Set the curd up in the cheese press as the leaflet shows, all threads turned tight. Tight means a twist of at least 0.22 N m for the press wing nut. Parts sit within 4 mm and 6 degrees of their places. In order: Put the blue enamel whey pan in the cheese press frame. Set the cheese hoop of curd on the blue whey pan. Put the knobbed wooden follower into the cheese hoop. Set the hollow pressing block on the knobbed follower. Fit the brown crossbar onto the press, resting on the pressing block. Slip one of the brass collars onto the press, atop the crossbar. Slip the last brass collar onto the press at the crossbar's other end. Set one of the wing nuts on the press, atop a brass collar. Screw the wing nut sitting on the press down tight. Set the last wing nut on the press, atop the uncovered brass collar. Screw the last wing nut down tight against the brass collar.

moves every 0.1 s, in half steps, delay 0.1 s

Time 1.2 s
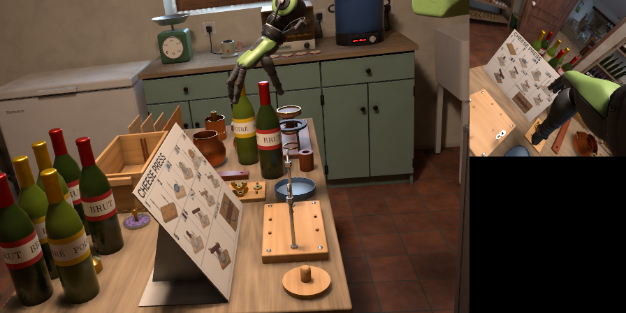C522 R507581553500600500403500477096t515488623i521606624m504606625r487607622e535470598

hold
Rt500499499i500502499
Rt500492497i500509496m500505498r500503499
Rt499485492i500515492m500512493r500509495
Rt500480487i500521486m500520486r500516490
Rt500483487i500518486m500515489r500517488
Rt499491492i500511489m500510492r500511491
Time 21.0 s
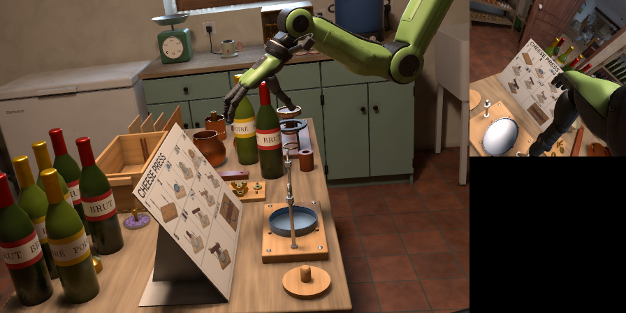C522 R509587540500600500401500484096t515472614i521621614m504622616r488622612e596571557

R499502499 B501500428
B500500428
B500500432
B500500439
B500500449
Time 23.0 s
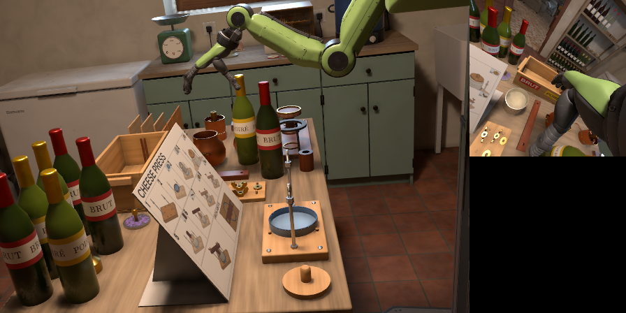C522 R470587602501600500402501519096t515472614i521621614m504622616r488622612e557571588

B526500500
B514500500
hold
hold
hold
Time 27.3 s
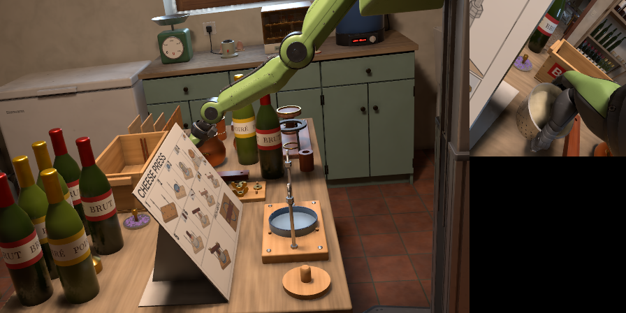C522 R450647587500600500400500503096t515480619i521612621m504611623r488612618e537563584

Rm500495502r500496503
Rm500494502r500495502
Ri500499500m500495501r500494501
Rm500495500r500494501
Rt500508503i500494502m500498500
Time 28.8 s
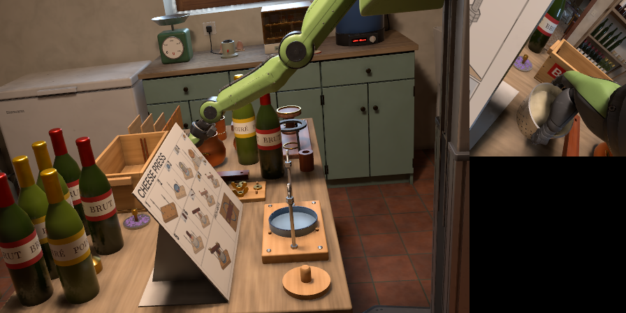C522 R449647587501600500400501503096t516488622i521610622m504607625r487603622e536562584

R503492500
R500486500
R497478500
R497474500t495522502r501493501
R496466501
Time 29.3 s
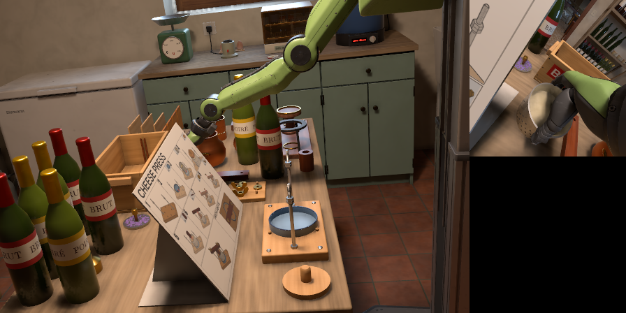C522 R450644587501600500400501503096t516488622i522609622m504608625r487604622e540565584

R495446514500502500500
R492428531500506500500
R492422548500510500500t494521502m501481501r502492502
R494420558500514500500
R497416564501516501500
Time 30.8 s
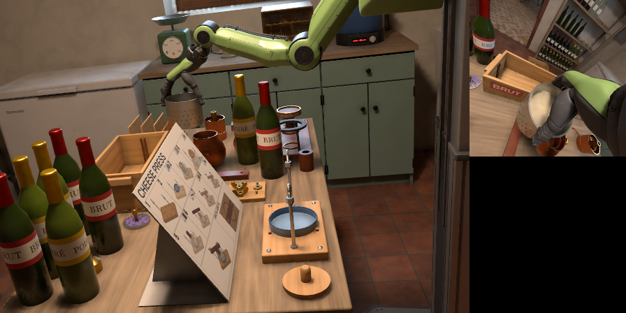C522 R451598618500600500405500532096t514487622i522610622m504608626r488605622e544566598

R500496500
Rt496519502i498476506 B499500500
B493500503
B481500509
B468500516
R511488497501500501500 B457499522
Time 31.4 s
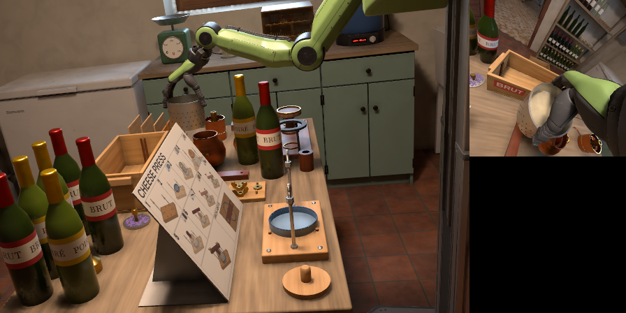C522 R456599613501600500405501530096t514487622i522611622m504608626r488605622e550566595

B447499527
R506492497 B441498529
B438498530
Rt497518502i497475506r502491502 B440498529
B443499526
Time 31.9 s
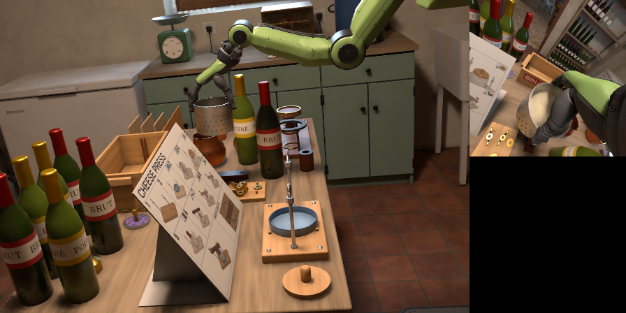C522 R481598592500600500402500519096t514487622i521610622m504608626r488604622e576566585

B449499523
B458499520
B470499516
R496498501 B483500508
B494500504
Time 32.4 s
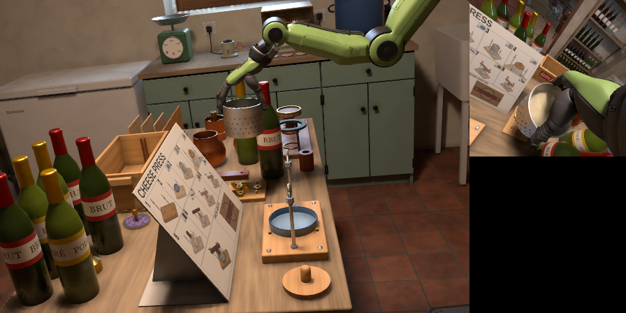C522 R498597580500600500401500512096t516487622i521610622m504608626r488604622e593566580

B500500509
B501500522
B500500536
R503492494t494519502i498475506m502481501 B500500548
R503492494 B500500558
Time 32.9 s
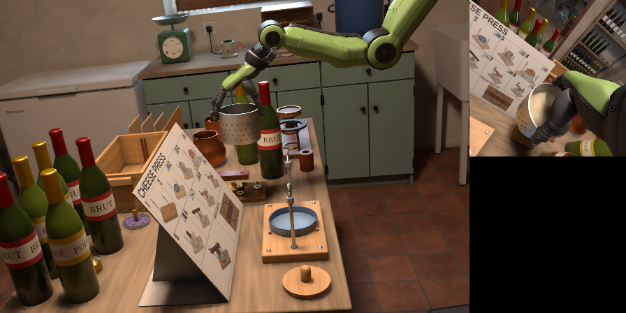C522 R493598564500600500400500502096t516487622i521610622m504608626r488604622e588566573

B500500565
R499498499500500500500 B500500571
R501496499 B500500574
B500500576
B500500574
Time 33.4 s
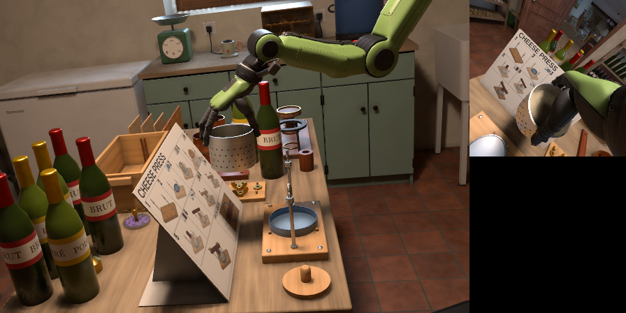C522 R490598518501600500403500475096t516487622i521610622m504608626r488604622e579566551

B500500570
B500500564
B500500556
B500500547
R501494501 B500500535
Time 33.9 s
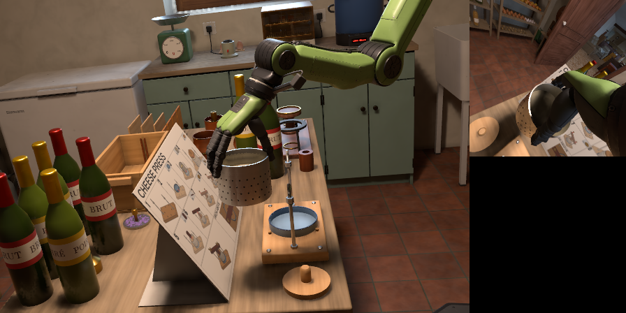C522 R498598479501600500411501454096t516487622i521610622m504608626r488604622e577566532

B500500522
R500494503 B500500509
R500494506
hold
hold
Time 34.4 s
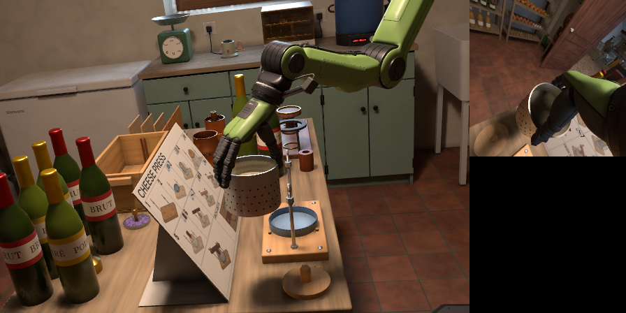C522 R500598473500600500413500450096t516487622i521610622m504608626r488604622e577566529

hold
hold
R495506526500508500500
R485518555499516501500
R479528582500524503500
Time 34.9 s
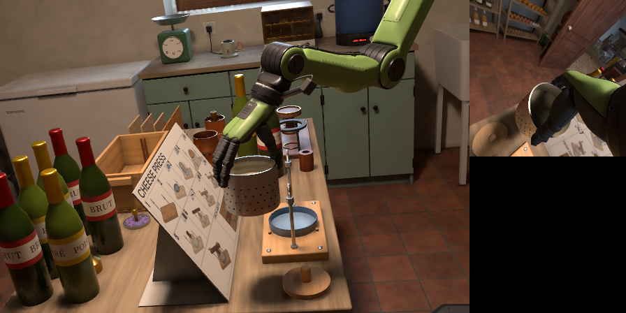C522 R499600478500600500410500456096t515487622i521610622m505608626r488604622e577568533

R480532595500526503500
R490538602500526503500
R503540600500524503500
R520544594503520503500
R537546589503514500500
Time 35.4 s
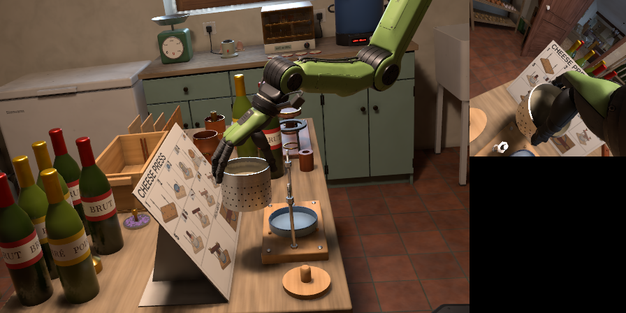C522 R499614507498600501402498479096t516487622i521610622m505608626r488604622e582574554

R556548577503508500500t494520502i498474506m501482501r503492502
R570548563501504499500
R577546544500500497500
R574542530500496497500t495520502r502493502
R554536516499496499500
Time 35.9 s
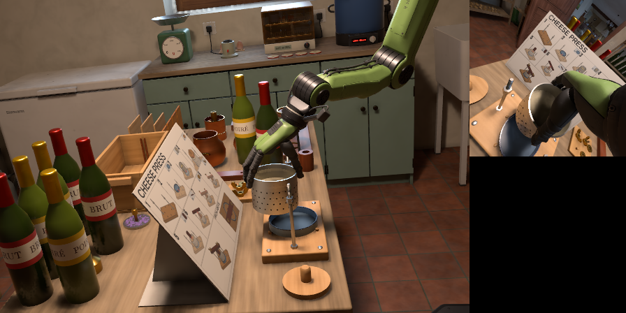C522 R516626520499600501402500480096t515487622i521610622m505608626r488604623e598578571

R533528507499498499500
R516516501499498499500
hold
hold
hold
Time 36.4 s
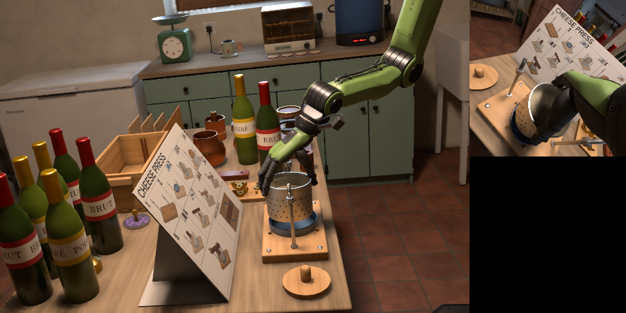C522 R520630521500600500402500479096t515487622i521610622m505608626r488605623e602579573

hold
hold
hold
R501494499
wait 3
R504500499503496500500
R506508497507492498500
R506520497507490498500
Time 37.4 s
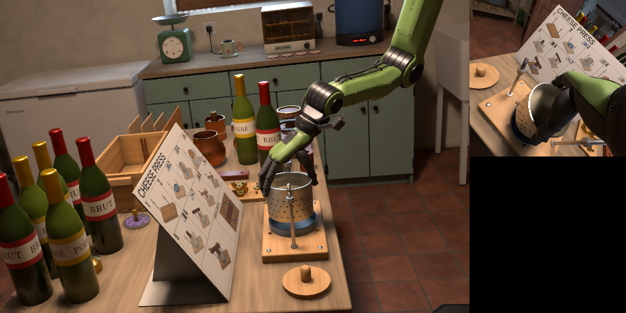C522 R521632520501600502403501476096t515487622i521610622m505608626r488605623e602579572

R504528499506490500500
R503530500503494500500
R501522499500496500500
R501510499
hold
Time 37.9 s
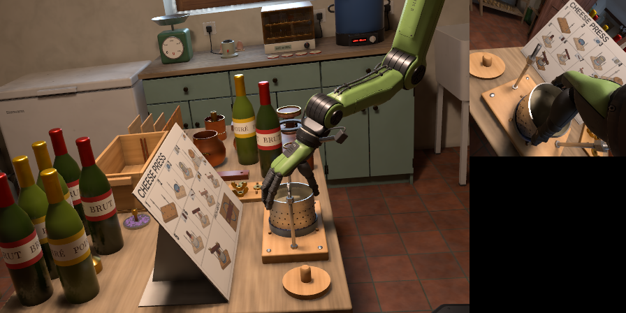C522 R521639520501600505405502470096t515487622i521610622m505608626r488605623e602580570

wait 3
R501500501t498509502i499487504m500491501r501497501
Rt501500500i500500501m500500501r500500501
Rt500499500i500501499m500502499r500501499
Rt500498500i500501499m500503498r500503498
Rt500499500i500502498m500504497r500504497
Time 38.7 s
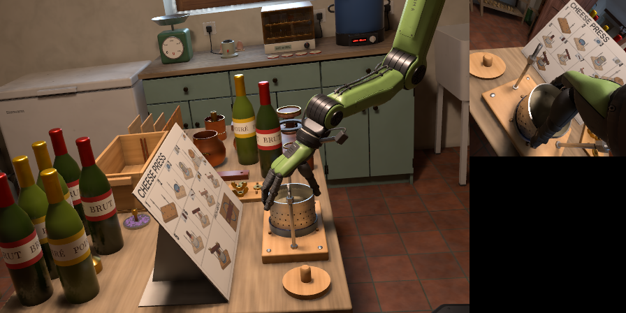C522 R521639520501600505405502470096t515480620i522615620m505610625r488606622e602580570

Rt500498499i499504496m500507495r500509495
Rt498494495i499509491m500506495r500509495
R500500500t497494494i499510491m500503497
Rt500498497i500502497
Rt504502500i500496503m499500500r499501499
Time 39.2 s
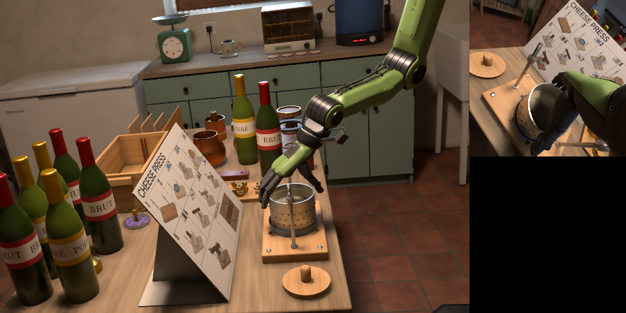C522 R521639520501600505405502470096t513475615i521624612m505617619r488617616e602580570

Rt503502502i500492506
Rt502501501
hold
hold
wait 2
R500492500
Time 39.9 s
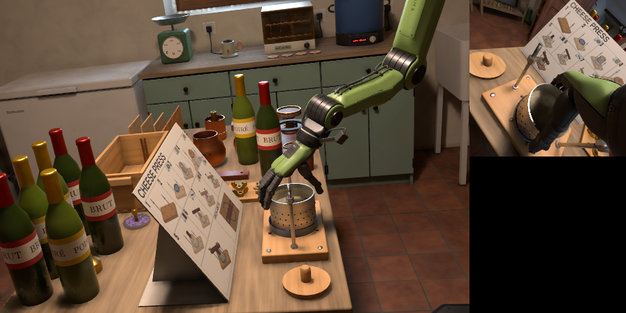C522 R521639520501600505405502470096t517477617i521616618m504617619r487617616e602580570

R500480500500502500500
R501468501500504500500
R501456501500504500500
R500454500500504500500
R499460499500504500500
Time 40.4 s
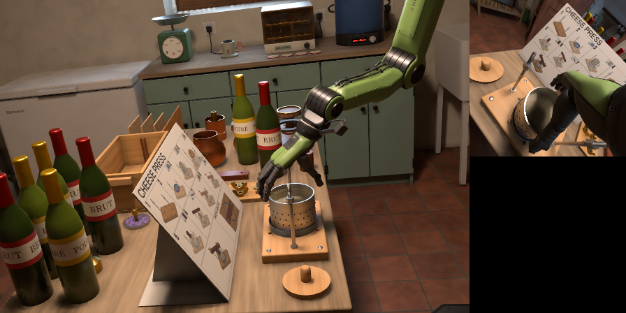C522 R521631520501600505404502473096t517477617i521616618m504617619r487617616e602579572

R499474499
R500488500
hold
hold
hold
hold
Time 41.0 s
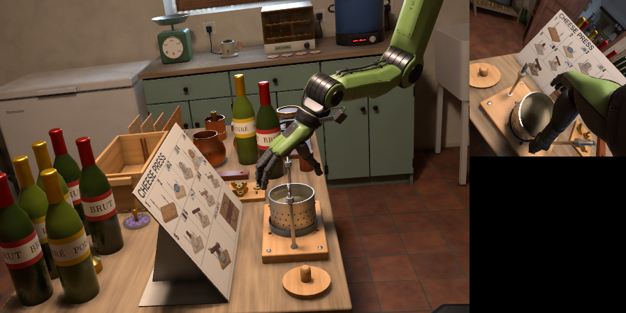C522 R521626520501600505403502474096t517477617i521616618m504617619r487617616e601579572

hold
R497498475494498500500t498502502i500496503m500496503r500496503
R494496449489496503500t498511506i500488507m500488506r500488506
R492494425485494504500i500488507m500487505r500488505
R493494410483490506500t500509504i500485504m500488503r500488503
R496494401485484507500t500512503i500488502m500490501r500489501
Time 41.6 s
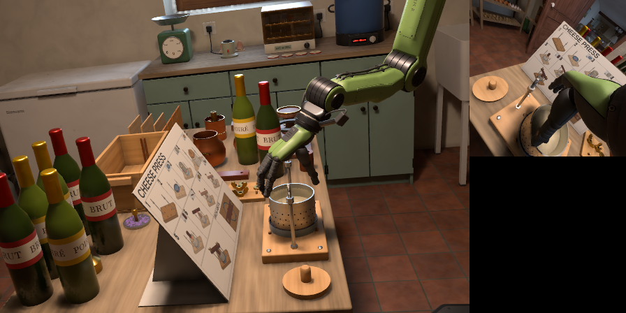C522 R519625505498600494405496470096t515487623i521602625m504603625r487604621e601580562

R501498401489482506500t500510502i500490500m500487500r500487500
R506508402493478504500i500488500m500488500r500488500
R508520402499474504500t500505500i500488500m500488500r500488500
R511538411504474501500t500511500i500488500m500488500r500488500
R513554421508474500500t500511500i500489500m500488500r500488500
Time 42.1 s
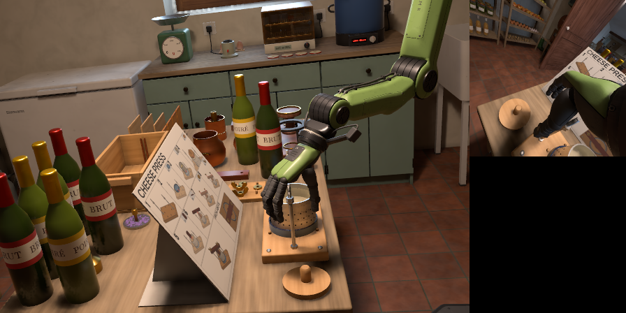C522 R520630479496599490414492450067t515501625i521583625m504584625r487584622e600579542

R512558442511476497500t500510500i500495500m500495500r500495500
R509552462513482496500t500510500i500496500m500495500r500496500
R507540479510488496500t500510500
R506528491507492498500t500505500i500495500m500496500
R503514497i500499500m500499500r500499500
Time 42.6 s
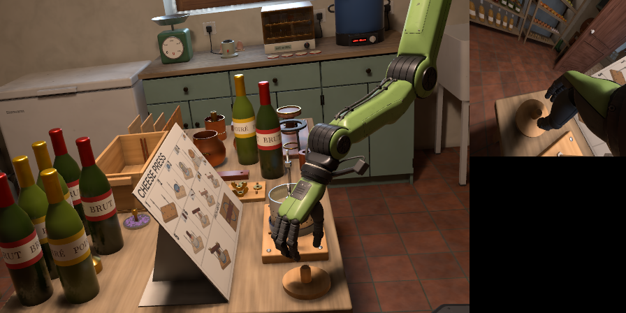C522 R522642469500600499423500437044t515516625i521575625m504575625r487577622e594576531

R501504499t500506499i500497500m500498500
R500500500500500500500t500502500i500501500m500501500
Rt500501500
hold
hold
R496514501
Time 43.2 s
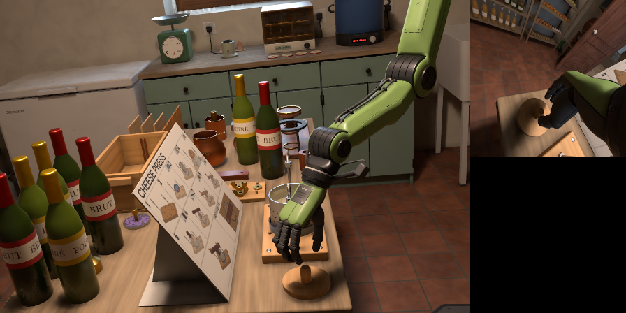C522 R522643469500600500423500436041t515519625i521575625m504575625r487576622e594575531

R492530500500502500500
R494536500
R497534500
R499528501
R500520500
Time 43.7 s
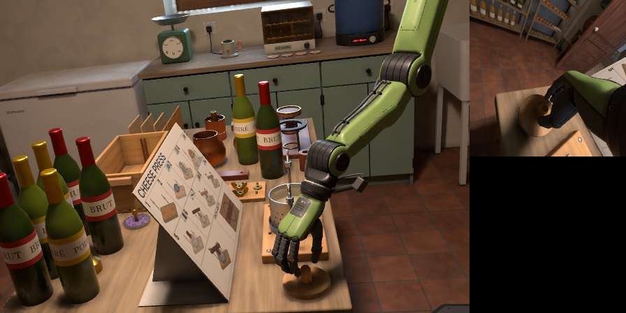C522 R521652469500600500422500437041t515519625i521575625m504576625r487576622e590573529

R500514500
R500512500
R500506500
R500502500
hold
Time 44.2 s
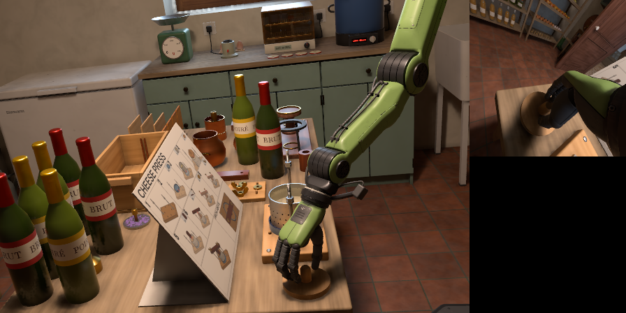C522 R521654469500600500422500437041t515519625i521575625m504576625r487576622e589572528

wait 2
Rt500505500i500495500m500495500r500495500
hold
Rt500505500i500495500m500495500r500495500
Rt500505500i500495500m500495500r500495500
Rt500505500i500495500m500495500r500495500
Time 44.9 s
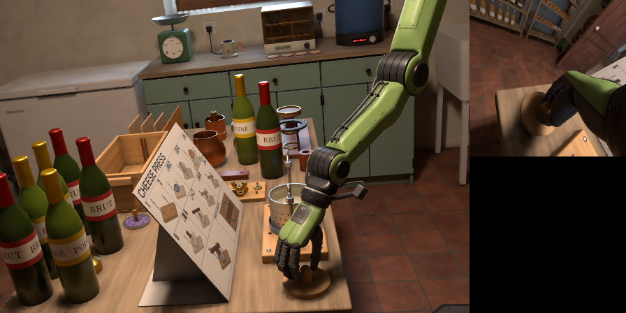C522 R521654469500600500422500437029t515524625i521569625m504569625r487570622e588572528

Rt500505500i500495500m500495500r500495500
Rt500505500i500495500m500495500r500495500
Rt500505500i500495500m500495500r500495500
Rt500505500i500495500m500495500r500495500
Rt500500499i500499500m500495500r500495500
